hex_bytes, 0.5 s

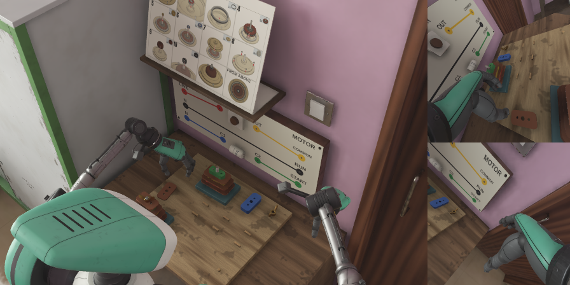R 250 1112 789, 0 100 0, 48 0 88, 96, tips 15 -12 123, 21 106 124, 4 106 125, -13 107 122, -28 104 102. L -162 1269 1090, 6 100 -3, -100 6 5, 52, tips 15 -13 125, 24 -80 125, 7 -81 125, -10 -41 66, -22 -40 59. Base. Camera 1385, -2 72 69, 100 3 0

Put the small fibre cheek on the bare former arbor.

80080080080080080000080080080080080080080080080080080080080080080083C9C09E07707D9C4E73B80080080080080080080080080080080080080C80E80D800800800
